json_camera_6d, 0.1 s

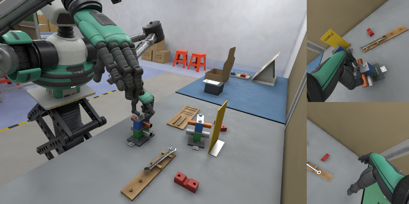R -76 -38 367, -6 91 41, 82 28 -51, 96, tips 15 -12 123, 21 106 124, 4 106 125, -13 107 122, -28 104 102. L -47 65 758, -6 91 41, -89 -23 40, 11, tips 18 -28 106, 18 -66 108, 6 -43 74, -10 -40 66, -21 -39 59. Base. Camera 483, 6 -91 -42
{"right": {"position": [-0.076, -0.038, 0.367], "rotation": [0.576, -0.308, 0.757, 0.815, 0.281, -0.507], "gripper": 0.096, "thumb": [0.015, -0.012, 0.123], "index": [0.021, 0.106, 0.124], "middle": [0.004, 0.106, 0.125], "ring": [-0.013, 0.107, 0.122], "little": [-0.028, 0.104, 0.102]}, "left": {"position": [-0.047, 0.065, 0.758], "rotation": [-0.458, 0.342, -0.821, -0.887, -0.234, 0.398], "gripper": 0.011, "thumb": [0.018, -0.028, 0.106], "index": [0.018, -0.066, 0.108], "middle": [0.006, -0.043, 0.074], "ring": [-0.010, -0.040, 0.066], "little": [-0.021, -0.039, 0.059]}, "base": [0.000, 0.000, 0.000]}

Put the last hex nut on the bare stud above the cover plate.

{"right": {"position": [-0.076, -0.038, 0.367], "rotation": [0.576, -0.308, 0.757, 0.815, 0.281, -0.507], "gripper": 0.096, "thumb": [0.015, -0.012, 0.123], "index": [0.021, 0.106, 0.124], "middle": [0.004, 0.106, 0.125], "ring": [-0.013, 0.107, 0.122], "little": [-0.028, 0.104, 0.102]}, "left": {"position": [-0.047, 0.065, 0.758], "rotation": [-0.458, 0.341, -0.821, -0.887, -0.234, 0.398], "gripper": 0.004, "thumb": [0.018, -0.033, 0.106], "index": [0.018, -0.061, 0.108], "middle": [0.006, -0.043, 0.074], "ring": [-0.010, -0.040, 0.066], "little": [-0.021, -0.039, 0.059]}, "base": [0.000, 0.000, 0.000]}
